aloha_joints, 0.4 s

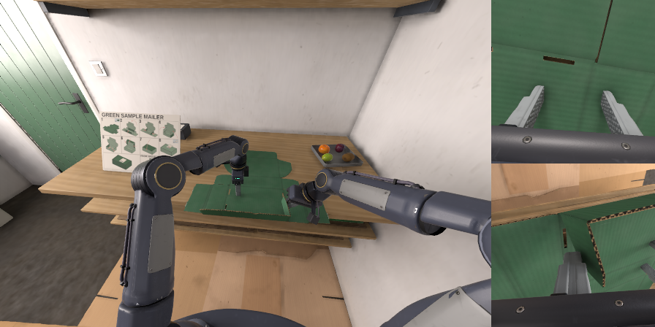R joints -9 16 0 108 -1 37 7, 477 -111 901, 31 35 -88, -6 93 35, 0. L joints -9 50 14 62 -31 77 -57, 587 100 865, 0 -1 -100, 100 8 0, 70. Torso joints 383. Base. Camera 58 20 1415, 79 7 -61, 10 -100 1
[-0.164, 0.878, 0.243, 1.081, -0.533, 1.352, -0.996, 0.64, -0.166, 0.283, -0.004, 1.892, -0.020, 0.649, 0.119, 0.00, 0.383, 0.000, 0.000, 0.000]

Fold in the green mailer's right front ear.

[-0.157, 0.882, 0.240, 1.107, -0.540, 1.326, -0.999, 0.65, -0.373, 0.353, -0.043, 1.862, -0.179, 0.745, 0.411, 0.00, 0.382, 0.000, 0.000, 0.000]
